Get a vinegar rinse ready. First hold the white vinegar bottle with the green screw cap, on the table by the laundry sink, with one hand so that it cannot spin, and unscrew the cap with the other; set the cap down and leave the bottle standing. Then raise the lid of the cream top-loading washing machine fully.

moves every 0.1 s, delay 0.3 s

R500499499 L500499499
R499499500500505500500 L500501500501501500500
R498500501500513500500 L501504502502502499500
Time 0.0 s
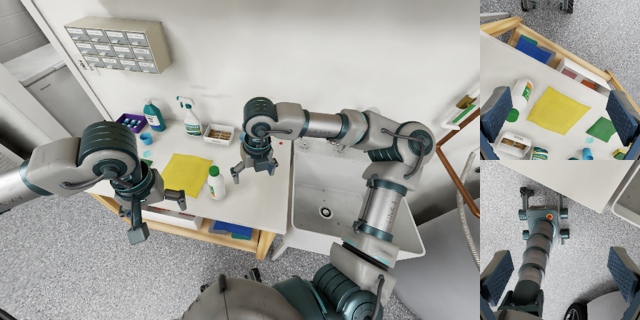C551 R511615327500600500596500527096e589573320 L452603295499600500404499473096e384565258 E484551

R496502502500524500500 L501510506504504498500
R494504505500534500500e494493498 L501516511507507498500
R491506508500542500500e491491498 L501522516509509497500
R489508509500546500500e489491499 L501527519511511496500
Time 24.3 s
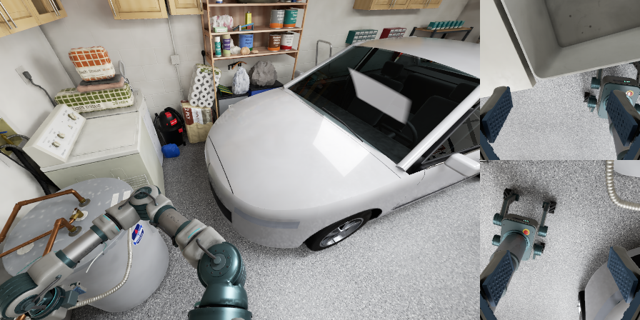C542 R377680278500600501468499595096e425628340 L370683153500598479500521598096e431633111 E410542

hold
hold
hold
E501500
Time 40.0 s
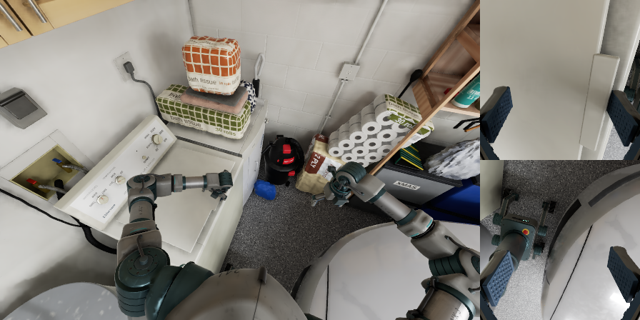C552 R588677331500600500600500497096e629625264 L460722365461591515585542468096e409647331 E520552

L487466503502499504500
L485460504
L482455505502500503500
L480452506502500503500
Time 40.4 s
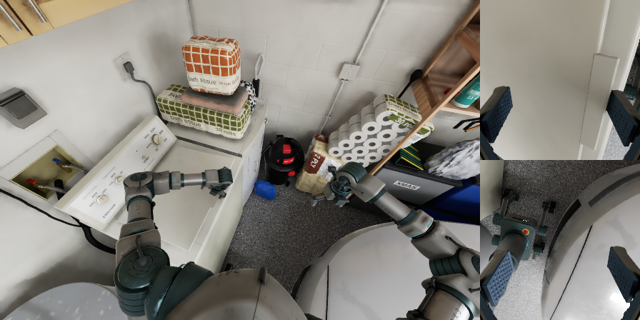C552 R588677330500600500600500497096e629625264 L460712366459590516584544468096e407643331 E520552

L477450507503500502500
L474449509504501502500
L471450510505501502500
L467452511505501502500e482477492
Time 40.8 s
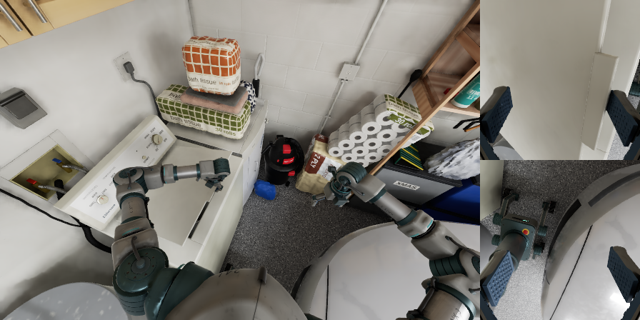C552 R588677331500600500600500497096e629625264 L455692367458589517583545468096e401635331 E520552

L464455513505501502500e481477490
L462457513505501501500
L460458512505501501500
L458461511504501502500
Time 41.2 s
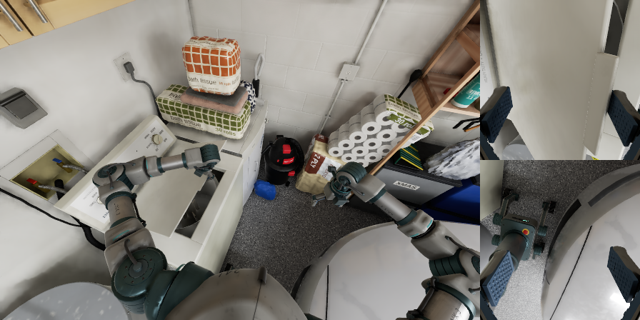C552 R588677331500600500600500497096e629625265 L446672371459588524583547468096e393625327 E520552

L459462511504501501500
L458464511504501501500
L457465511505501501500
L457466511505501501500
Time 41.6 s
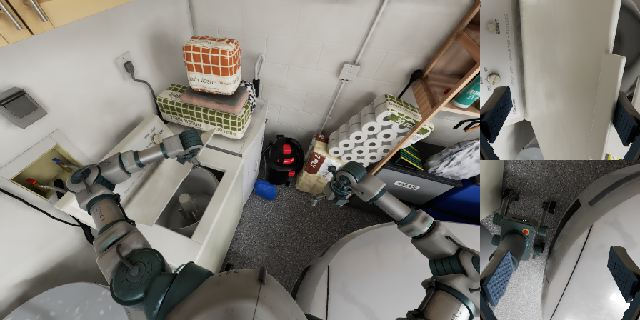C552 R588677331500600500600500497096e630625264 L433655375461587529582548469096e384618319 E520552

L457467511504502500491
L458468510504502499500
L459470509504501499479
L460473509504501499500
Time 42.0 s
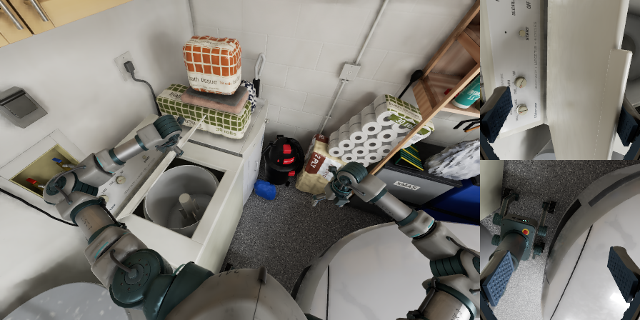C552 R589677330500600500600500497096e631625263 L417641380462586535582549469095e378615310 E520552

L460477508504502500479
L459480508504502500500
L459483508504502499480
L458486509504502499500
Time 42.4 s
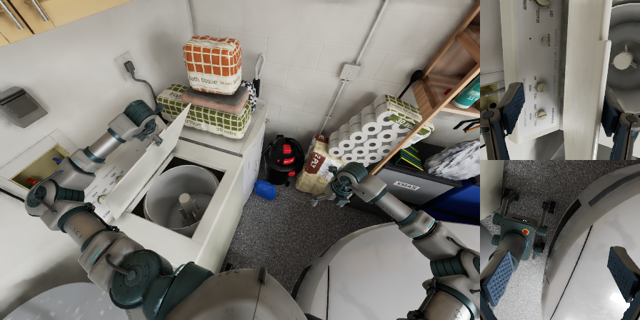C552 R589677330500600500600500497096e631625263 L402631384465585540582548469068e374613303 E520552

L457488509504501499500
L456489511503501499500
L453489512503502500500
L452490513
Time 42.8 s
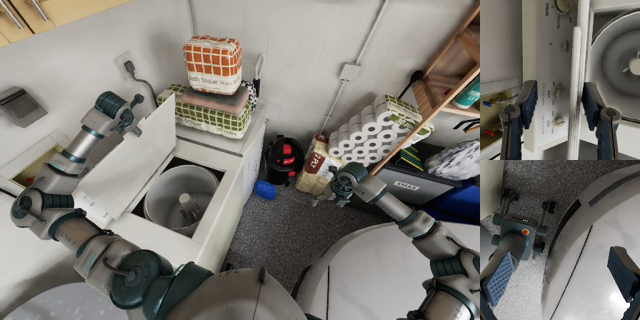C552 R589677330501600500600499497096e632625263 L386625388469584545582548469049e371613297 E520552

L452492513
L453494513
L455496512501499500500
L458497511
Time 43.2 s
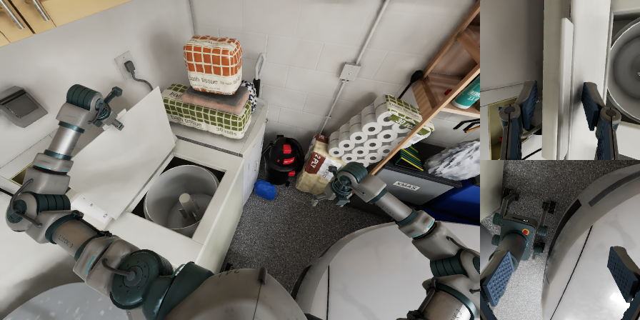C552 R590677330501600500600499497096e632625263 L366622394471583547582547468049e371612297 E520552

L462499510
L469500508e508496513
L476500506e507494512
L480500504
